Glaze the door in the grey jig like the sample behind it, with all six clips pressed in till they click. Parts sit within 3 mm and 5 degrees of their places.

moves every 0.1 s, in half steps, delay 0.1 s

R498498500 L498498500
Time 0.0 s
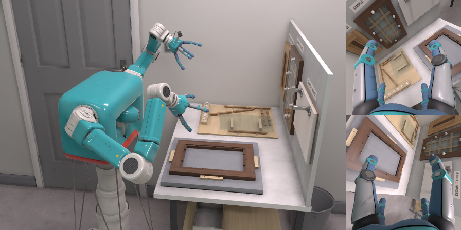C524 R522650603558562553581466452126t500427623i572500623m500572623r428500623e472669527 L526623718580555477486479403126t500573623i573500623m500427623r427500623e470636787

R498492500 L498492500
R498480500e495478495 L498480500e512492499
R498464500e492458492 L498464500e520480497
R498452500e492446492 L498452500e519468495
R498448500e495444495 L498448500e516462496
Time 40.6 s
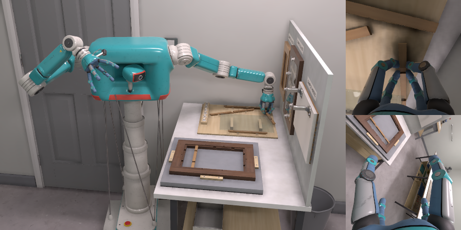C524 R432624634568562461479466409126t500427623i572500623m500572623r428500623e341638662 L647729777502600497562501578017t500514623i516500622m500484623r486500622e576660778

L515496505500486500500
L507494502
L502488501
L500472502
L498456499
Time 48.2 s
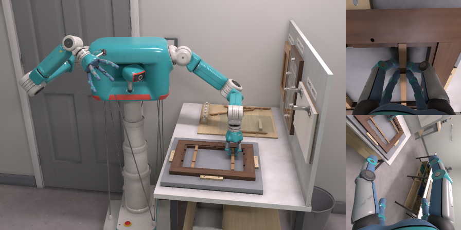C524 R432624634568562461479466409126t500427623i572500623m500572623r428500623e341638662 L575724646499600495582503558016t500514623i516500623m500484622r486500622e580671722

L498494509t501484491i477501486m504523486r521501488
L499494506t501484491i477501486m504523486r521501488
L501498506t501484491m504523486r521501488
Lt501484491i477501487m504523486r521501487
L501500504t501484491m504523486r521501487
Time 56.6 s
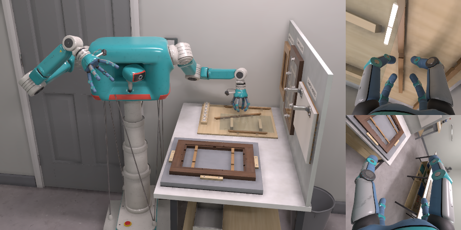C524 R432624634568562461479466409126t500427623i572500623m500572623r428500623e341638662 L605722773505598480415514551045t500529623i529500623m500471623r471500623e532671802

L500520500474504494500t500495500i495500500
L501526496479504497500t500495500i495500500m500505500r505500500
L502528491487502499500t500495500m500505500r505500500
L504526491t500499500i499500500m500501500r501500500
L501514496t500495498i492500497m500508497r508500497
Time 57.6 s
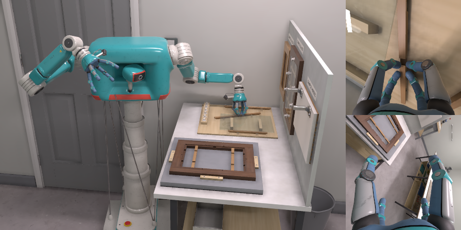C524 R432624634568562461479466409126t500427623i572500623m500572623r428500623e341638662 L605729774507594466417525550019t500515621i515500620m500483621r484500620e529675800

L496500517i508500503m500495502r494500503
L498500517t500502501i504500502m500496502r497500502
L499500513i501500500
Lm500499501
hold
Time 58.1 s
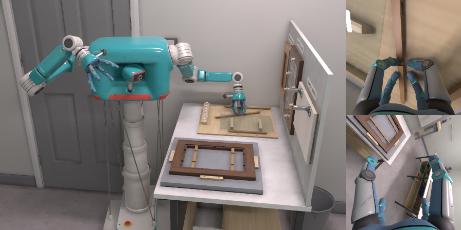C524 R432624634568562461478466409126t500427623i572500623m500572623r428500623e341638662 L604729777508594466417525550029t500520623i521500623m500478624r480500623e528674801

Lm500501500
Lr499500500
Lm500502500
Lt500505500i504500500m500498500r495500500
L500496502504500501500t500511500i509500500m500491500r490500500
L502490501511500502500t500511500m500490499
L506486499522500505500m500491499
L507486496532498507500t500502500m500497499
L509490496537498508500t500499500m500501500r499500500
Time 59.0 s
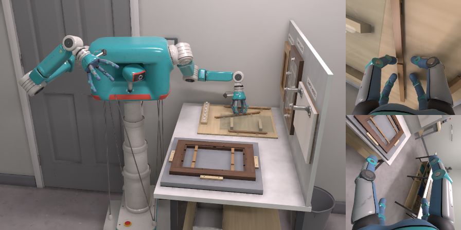C524 R432624634568562461478466409126t500427623i572500623m500572623r428500623e341638662 L605727777505597477417517553049t500531623i529500623m500469623r471500623e532672802

L509494496535500508500
L507496496526500506500m500501500
L504498499515500503500
hold
hold
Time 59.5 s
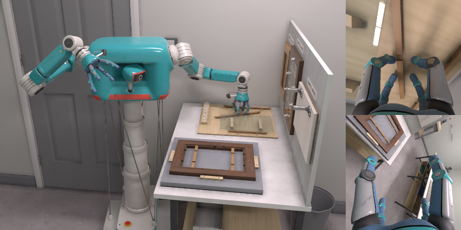C524 R432624634568562461479466409126t500427623i572500623m500572623r428500623e341638662 L607727777500600500416500554046t500530623i529500623m500470623r470500623e538670801

hold
L511502495500498500500t500495500i495500500m500504500r505500500
L519506493500496498500
L518514496500496498500i495500500m500504500r505500500
L510516498500496498500t500495500i495500500m500504500r505500500
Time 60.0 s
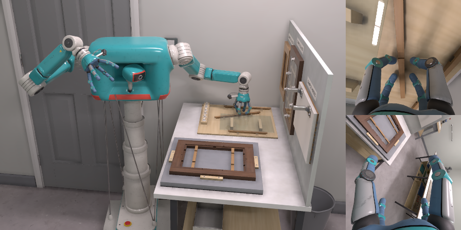C524 R432624634568562461479466409126t500427623i572500623m500572623r428500623e341638662 L609728776501600500415501553039t500526623i526500623m500473623r474500623e540671800

L506510499t500495500i495500500m500504500r505500500
Li495500500m500504500r505500500
Lt500495500i495500500m500505500r506500500
Lt500495500i495500500m500505500r505500500
Li495500500m500505500r506500500
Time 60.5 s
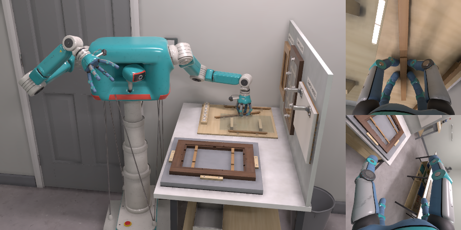C524 R432624634568562461479466409126t500427623i572500623m500572623r428500623e341638662 L610730776502600500414501552028t500519623i520500623m500478623r480500623e541671799

Lt500495500i494500500m500505500r506500500
Lt500501500i500500499m500505500r504500500
Lt500496498i493500497m500505498r506500497
Lt500490495i484500492m500514493r515500492
Lt500483491i476500487m500521487r522500486
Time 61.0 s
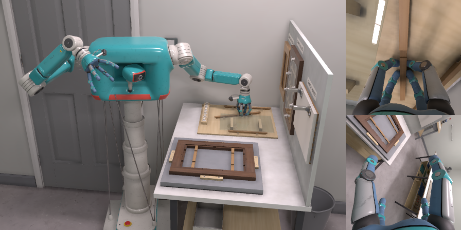C524 R432624634568562461479466409126t500427623i572500623m500572623r428500623e341638662 L610730776502600500414501552022t500517623i518500623m500482623r484500624e541671799

Lt500483491i475500485m500523486r524500485
Li477500486m500522487
Lt500485491
Lr522500486
hold
L499496502
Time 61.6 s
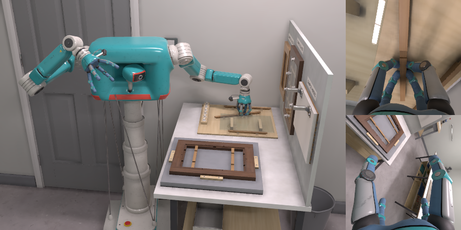C524 R432624634568562461479466409126t500427623i572500623m500572623r428500623e341638662 L610730776501600500414501552018t500515622i516500623m500484622r486500623e541671799

L491492513e487502505
L483488525
L482490527
L485492522
L493494512
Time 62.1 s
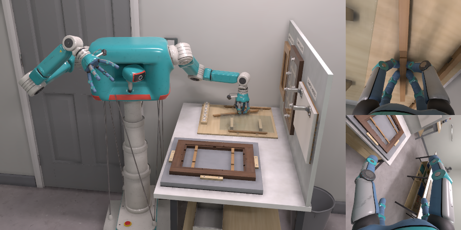C524 R432624634568562461479466409126t500427623i572500623m500572623r428500623e341638662 L607729780502600500414501552018t500515622i516500623m500484622r486500622e536671802

L499488502
L500474500
L500456498
L496434491
L492420475500502500500
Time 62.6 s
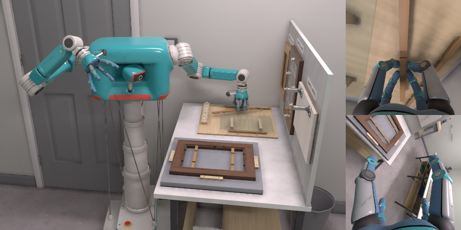C524 R432624634568562461479466409126t500427623i572500623m500572623r428500623e341638662 L606722781502600500414502552018t500515622i516500623m500484622r486500622e537667804

L483426446503504497500
L477444421503504495500
L471464406502504493500
L470478400501506494500e519526475
L469488398499506494500
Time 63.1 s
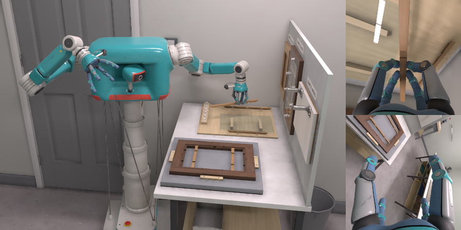C524 R432624634568562461478466409126t500427623i572500623m500572623r428500623e341638662 L601707765505600502416504554018t500515622i516500623m500484622r486500622e539666804

L469492398497506495500
L470496400493508496500e536510477
L470498400491508496500e542502478
L470500400491508498500e549496474
L469500398492510500500e558488469
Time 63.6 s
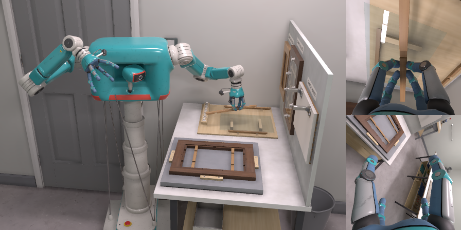C524 R432624634568562461479466409126t500427623i572500623m500572623r428500623e341638662 L592705734510599496421510560018t500515622i516500623m500484622r486500622e551671795

L469500398490510500500e563486464
L470498400490508500500e566486457
L470498400490508502500e563496444
L469498398490510502500e563492438
L470500400490510500500e553500432
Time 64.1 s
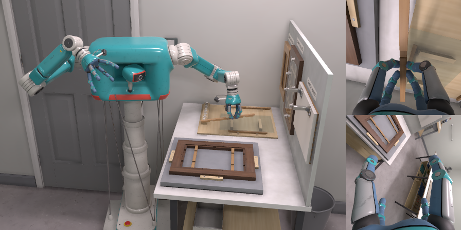C524 R432624634568562461478466409126t500427623i572500623m500572623r428500623e341638662 L583705706509599488426515565018t500515622i516500623m500484622r486500622e568668781

L470500400488508501500
L472498400488508501500
L471498398488510501500
L470498400490510500500
L470498400494508501500
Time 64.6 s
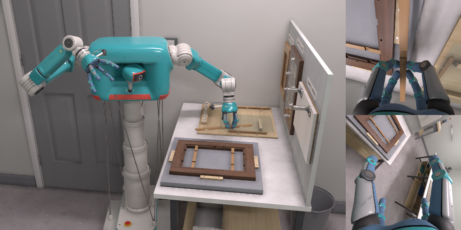C524 R432624634568562461478466409126t500427623i572500623m500572623r428500623e341638662 L575705678507597477432521570018t500515622i516500623m500484622r486500622e576673758

L469498398499508502500
L471498398505508505500
L471498398511508503500e517484375
L471500396515506503500e512472370
L469504398519506504500e499468367
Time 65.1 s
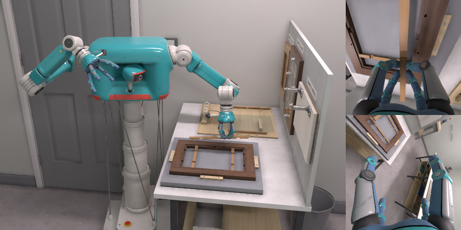C524 R432624634568562461478466409126t500427623i572500623m500572623r428500623e341638662 L567706653503598480436517575018t500515622i516500623m500484622r486500622e580673732

L470510400521506503500e479476369
L473520404519504502500
L473530414515504503500m501522487r521501487
L482538443
L491538471502502500500
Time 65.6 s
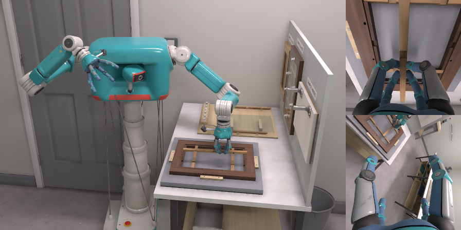C524 R432624634568562461478466409126t500427623i572500623m500572623r428500623e341638662 L559711627500600499439501580018t500515622i516500623m500484622r486500622e572669699

L498528490
L500514498
L500504502i477501486m501522487r521501487
L500500502i477501486m501522487
Li477501486m501522487
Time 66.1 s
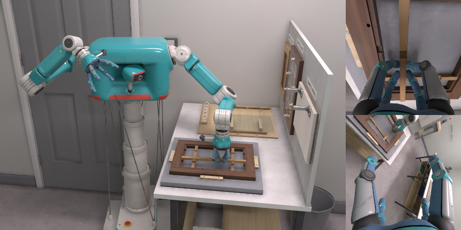C524 R432624634568562461478466409126t500427623i572500623m500572623r428500623e341638662 L557718623500600500440500580018t500515622i516500623m500484622r486500622e569670695

Li477501486m501522487
Li477501486m501522487
Li477501486m501522487
Li477501486m501522487
Li477501486m501522487
L499498502i477501486m501522487
L499502502500498502500i477501486m501522487
L499506504501498504500i477501486m501522487
L499510504i477501486m501522487
L499512502i477501486m502522487
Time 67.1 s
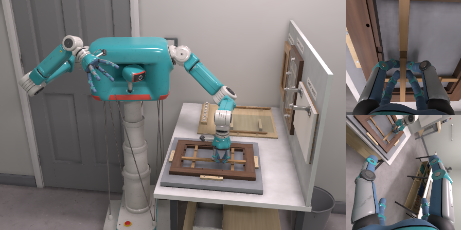C524 R432624634568562461479466409126t500427623i572500623m500572623r428500623e341638662 L557719623499600500439499580018t500515622i516500623m500484622r486500622e568671695

L499508502i477501486m502522487r521501488
Li477501486m502522487r521501488
Li477501486m502522487r521501488
Li477501486m502522486r521501487
Li477501486m502522486r521501487
Li477501486m502522487
Li477501486m502522487r521501488
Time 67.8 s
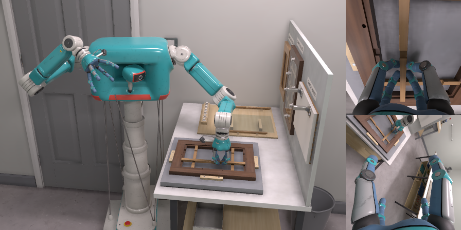C524 R432624634568562461479466409126t500427623i572500623m500572623r428500623e341638662 L557721623498600500439499580018t500515622i516500623m500484622r486500623e568671696

L500498500i477501486m502522487r521501488
L502500500i477501486m502522487r521501488
L500504500i477501486m502522487r521501488
L500506500i477501486m502522487r521501488
L500508502i477501486m502522487r521501488
L500508502i477501486m502522487r521501488
L500508502i477501486m502522487r521501488
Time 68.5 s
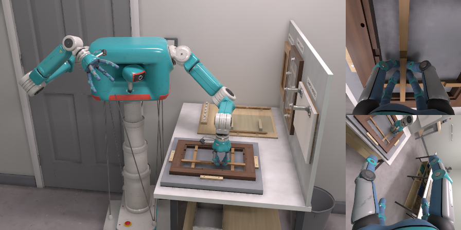C524 R432624634568562461479466409126t500427623i572500623m500572623r428500623e341638662 L557723623498600500439499580018t500515622i516500623m500484622r486500623e567672696

L500506502i477501486m502522487r521501488
Li477501486m502522487r521501488
Li477501486m502522487r521501488
Li477501486m502522487r521501488
Li477501486m502522487r521501488
Li477501486m502522487r521501488
Li477501486m502522487r521501488
Lt500489494i482501490m502517490r516501491
Lt500496498i493500497m501506497r506500497
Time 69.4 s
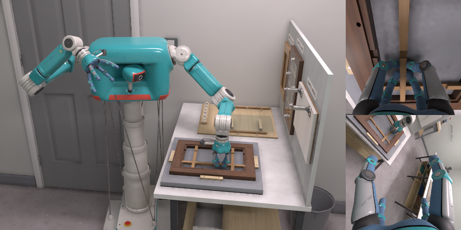C524 R432624634568562461479466409126t500427623i572500623m500572623r428500623e341638662 L557724623498600500439499580018t500515622i516500623m500484622r486500623e567672696

Lt500501500i501500500m500499500r499500500
Lt500502500i502500500m500498500r498500500
Lt500503500i503500500m500497500r497500500
Lt500504500i504500500m500496500r496500500
Lt500507500i507500500m500493500r492500500
Lm500493501
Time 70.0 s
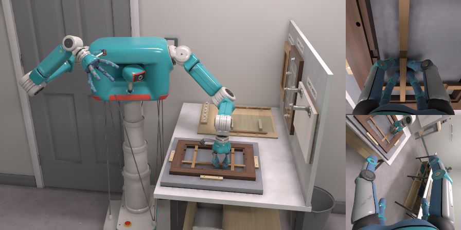C524 R432624634568562461479466409126t500427623i572500623m500572623r428500623e341638662 L557725623498600500439499580027t500519623i520500623m500479622r481500623e567672696

Li504500500m500497500r495500500
Lr498500500
Lm500501500
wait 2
L499470502t500505500i505500500m500495500r495500500
L501442506
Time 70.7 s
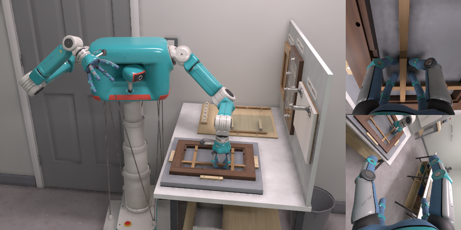C524 R432624634568562461479466409126t500427623i572500623m500572623r428500623e341638662 L557724623498600500439499580036t500525623i525500623m500476623r476500623e567672696

L511426528496500499500
L519430555491500496500
L529444579484498492500
L533462593481500490500r499500500
L536476600481500488500
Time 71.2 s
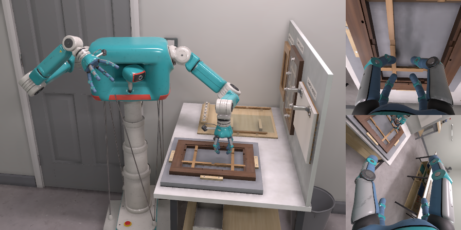C524 R432624634568562461479466409126t500427623i572500623m500572623r428500623e341638662 L561709633502600493439507579045t500529623i529500623m500471623r471500623e577669707

L536484600482500486500
L534492601486500485500
L534496601488500484500
L534498601492500485500
L537498602499498486500
